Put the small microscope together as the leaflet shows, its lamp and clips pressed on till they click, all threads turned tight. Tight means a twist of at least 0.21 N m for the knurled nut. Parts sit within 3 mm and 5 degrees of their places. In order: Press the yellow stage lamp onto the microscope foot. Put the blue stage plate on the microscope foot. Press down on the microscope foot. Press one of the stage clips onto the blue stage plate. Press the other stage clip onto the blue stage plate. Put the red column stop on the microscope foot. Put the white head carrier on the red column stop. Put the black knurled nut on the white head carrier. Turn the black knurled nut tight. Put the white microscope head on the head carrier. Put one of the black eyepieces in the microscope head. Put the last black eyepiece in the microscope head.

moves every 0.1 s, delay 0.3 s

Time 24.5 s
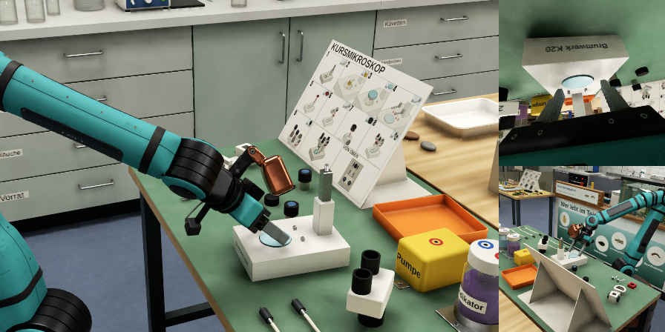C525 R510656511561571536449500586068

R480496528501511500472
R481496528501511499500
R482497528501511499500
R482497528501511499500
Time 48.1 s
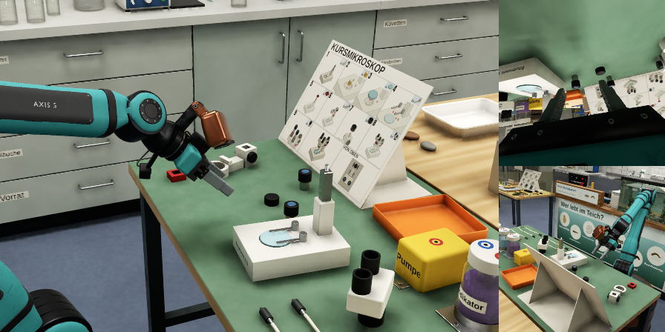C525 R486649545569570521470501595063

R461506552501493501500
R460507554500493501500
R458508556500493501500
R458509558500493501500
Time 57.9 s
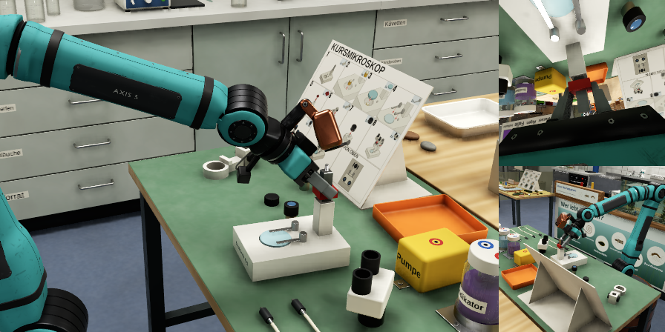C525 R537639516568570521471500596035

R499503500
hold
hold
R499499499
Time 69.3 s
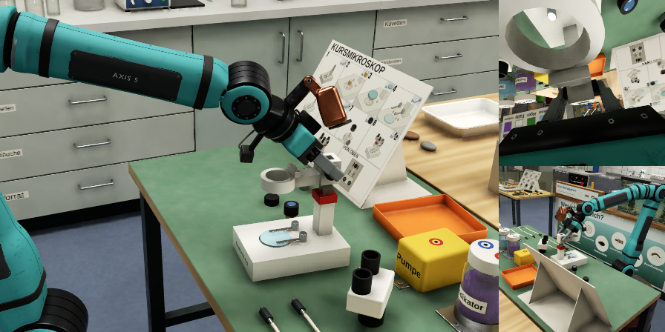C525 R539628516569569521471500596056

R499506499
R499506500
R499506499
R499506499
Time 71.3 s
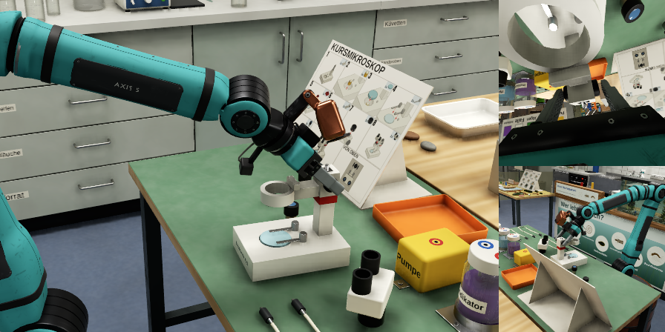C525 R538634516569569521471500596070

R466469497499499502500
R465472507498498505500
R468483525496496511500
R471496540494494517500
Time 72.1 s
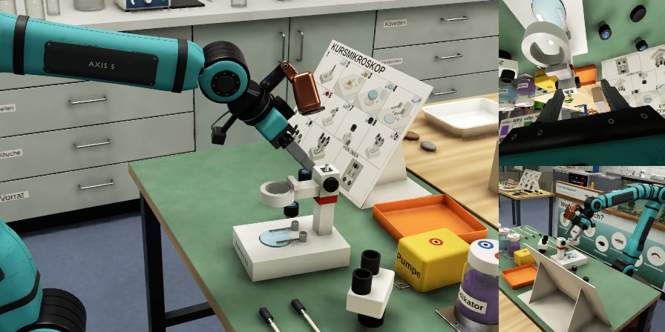C525 R523625525557580520466500594070

R486537554490491523500
R487541551490491523500
R488544548489492523500
R489546545489492523500
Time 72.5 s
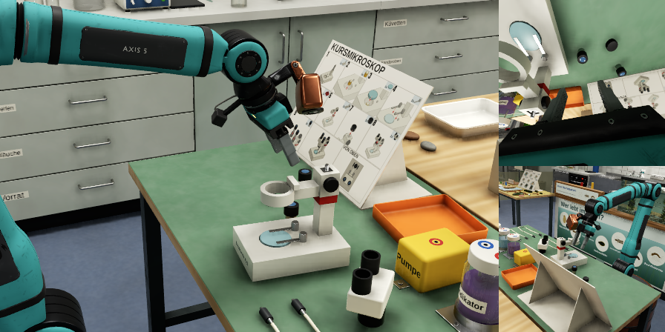C525 R518635542534593515458501591058

R490549542489492521500
R491548536491493517500
R493541525494496512500
R495531514
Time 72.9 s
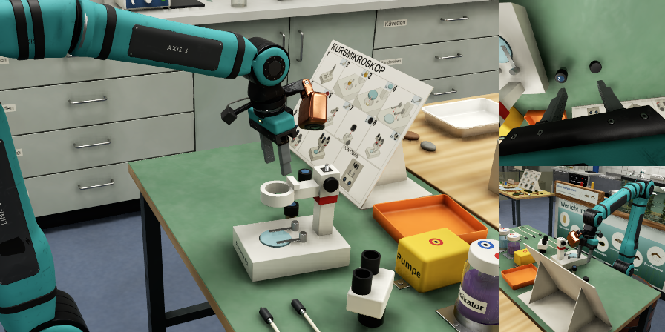C525 R515649557510599505450501587058

R497517506
R499508502
hold
hold
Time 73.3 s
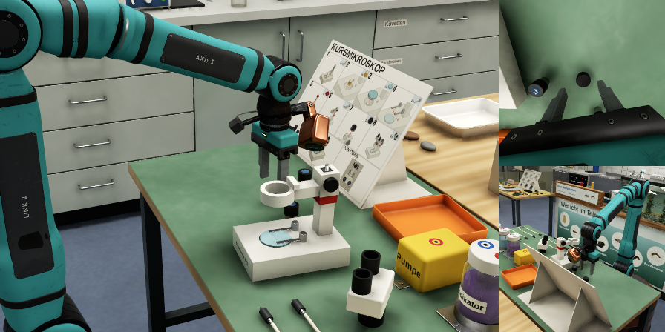C525 R513660563500600500447500585058

hold
R499510500
R499519500
R498525500
R499523500
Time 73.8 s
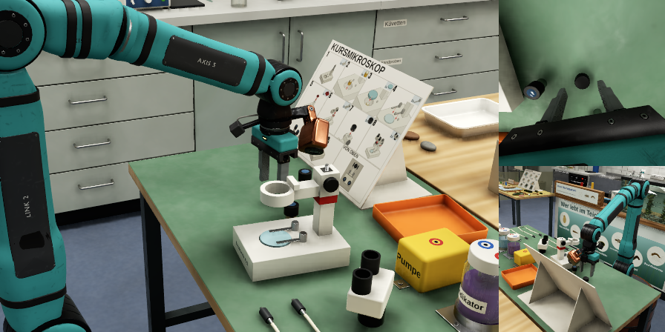C525 R513661564500600500447500585058

R499517500
R499512500
R499507500
hold
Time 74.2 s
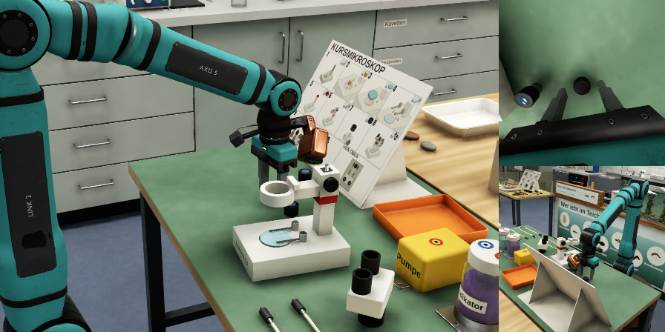C525 R513668564500600500447500585058

hold
R499499499500499500460
R499499499500499500460
R499499499500500500460
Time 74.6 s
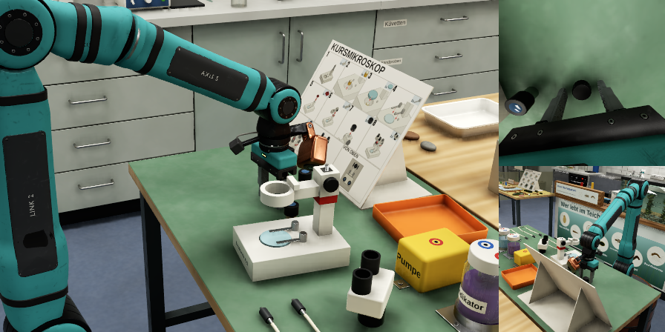C525 R513671564500600500447500585058

R499499500500500500469
hold
hold
R502484495500498499500
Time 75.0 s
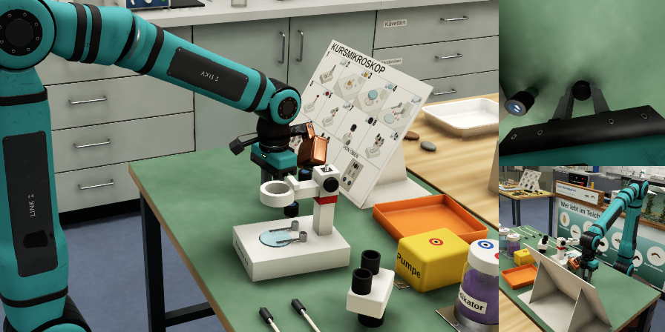C525 R513671564500600500447500585031

R505467489500496499500
R509450479500491500500
R512442470500486500500
R516440464500482500500
R518440459500480500500
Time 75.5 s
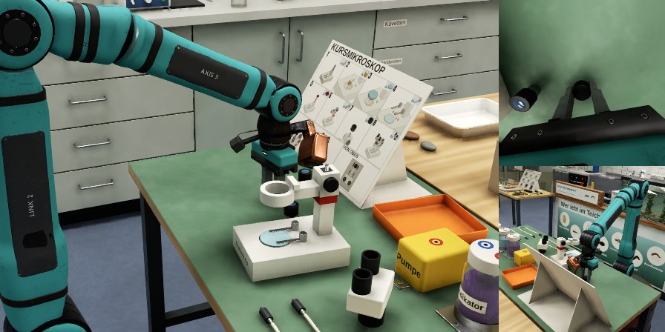C525 R514666562500600500445500583031

R520442456500480500500
R521444454499479500500
R522446452499479500500
R522449449499479500500
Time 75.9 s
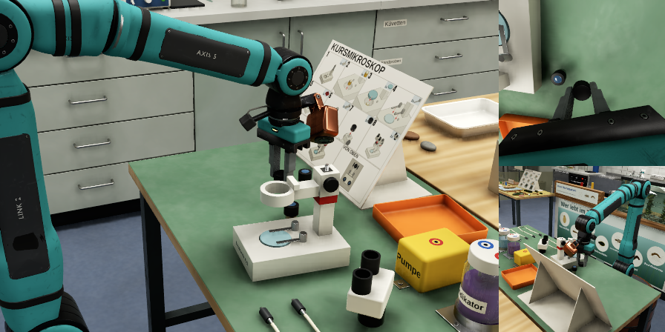C525 R519647551500600501430500572031

R524452447499479500500
R524457445499480500500
R524466446499483500500
R522476450500487500500
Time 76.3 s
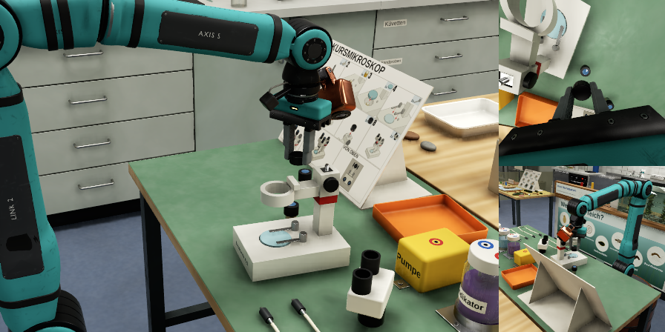C525 R526631536500600501416499554031

R516491463500491500500
R510502476
R504507489499498499500
hold
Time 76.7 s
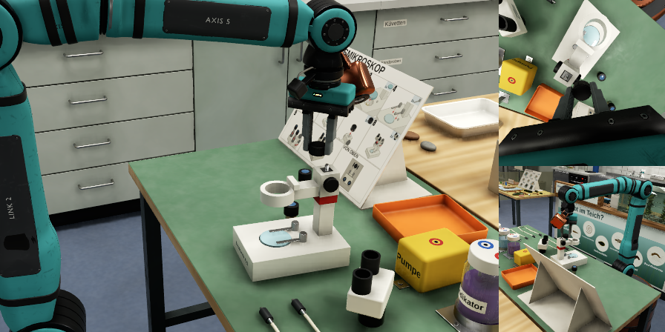C525 R534620520499600501407499538031

hold
hold
hold
R499500500
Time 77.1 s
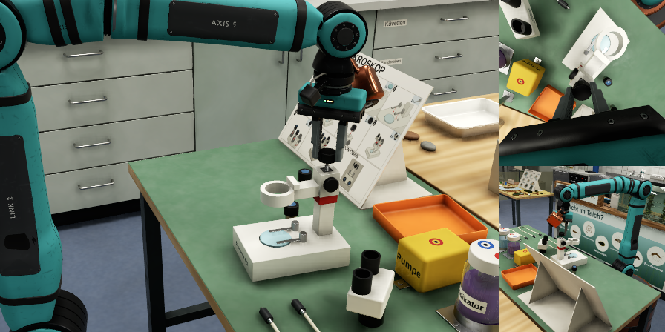C525 R536622516500600500406500535031

R499502500
R499504500
R499505500
R499505500
R499506500
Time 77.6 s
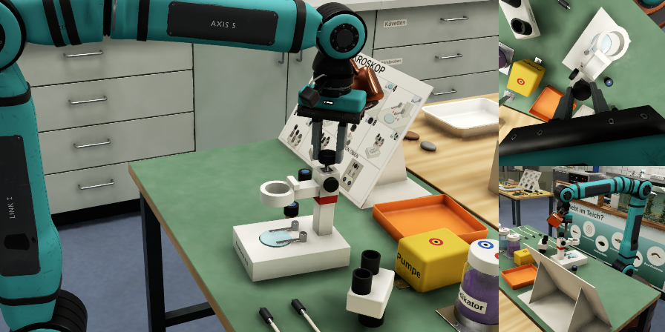C525 R536623516500600500406500535031

R499506500
R499506500
R499505500
hold
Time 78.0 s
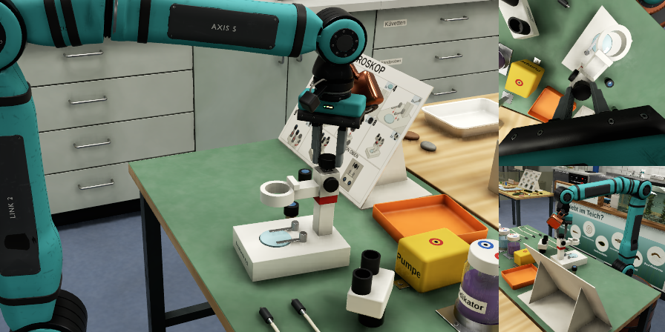C525 R536625516500600500406500535031

hold
R499499500
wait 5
R499499500500508500500
R499499500500518500500
R499499500500535500500
R499499500500550500500
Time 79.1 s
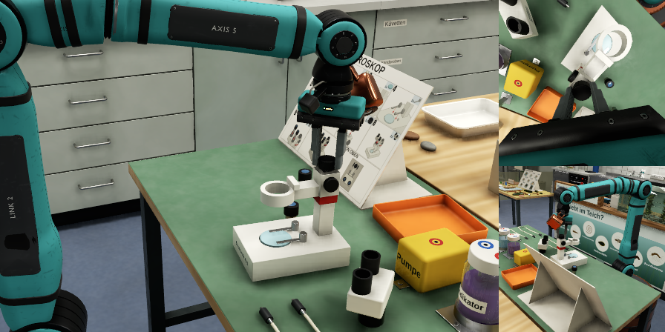C525 R536625516500600500406500535031

R499499500500562500500
R499499500500567500500
R499499500500569500500
R499499499500569500500
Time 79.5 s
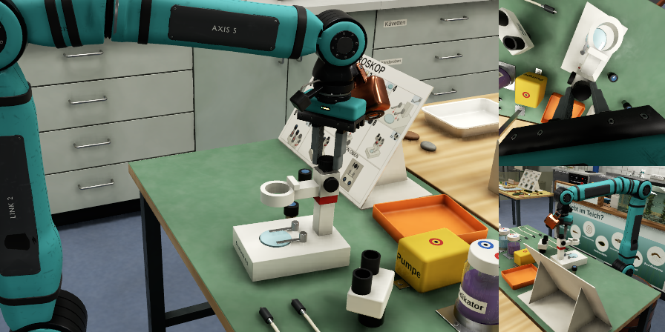C525 R536625516500600500426500568031

R499499499500569500500
R499499499500569500500
R499499500500569500500
R499499500500569500500
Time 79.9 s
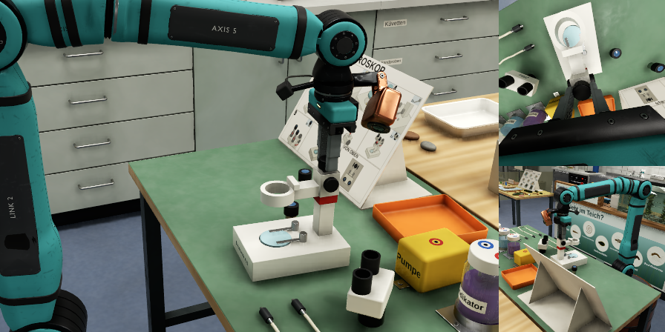C525 R536625516500600500492500600031

R499499500500569500500
R499499500500570500500
R499499499500570500500
R499499499500570500500
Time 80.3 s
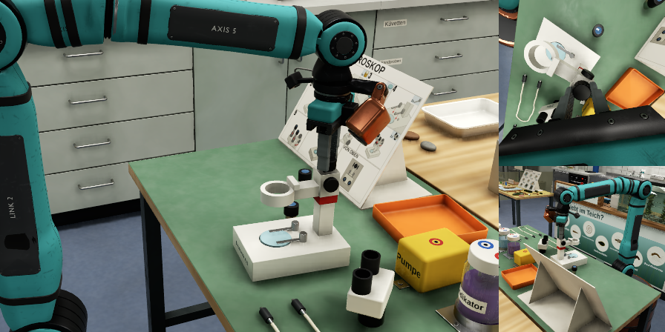C525 R536626516500600500554500584031

R499499499500569500500
R499499499500569500500
R499499499500569500500
R499499499500569500500
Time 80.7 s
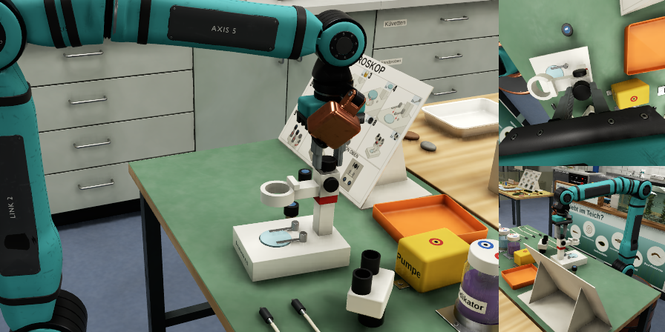C525 R536626516500600500599500514031

R499499499500569500500
R499499499500566500500
R499499499500549500500
hold
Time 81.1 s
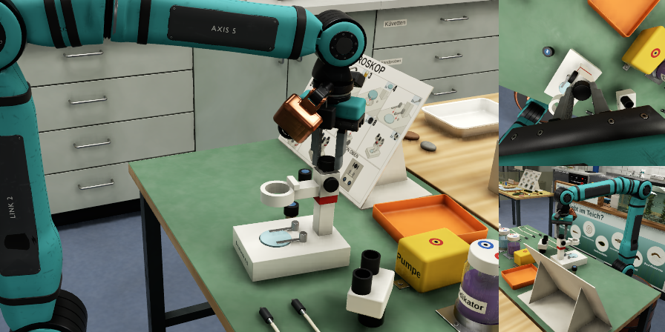C525 R536626516500600500582500443031

hold
hold
hold
hold
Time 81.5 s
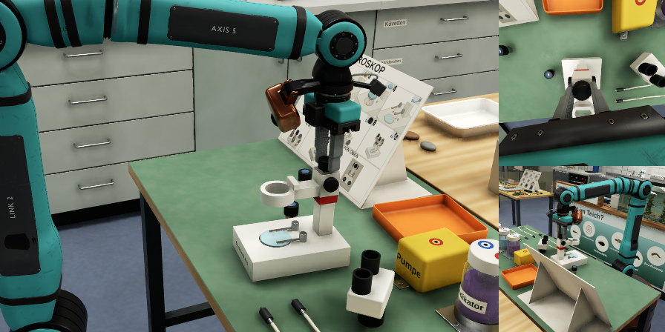C525 R536626516500600500544500410031

R499499499500500500510
R499499499500500500508
hold
hold
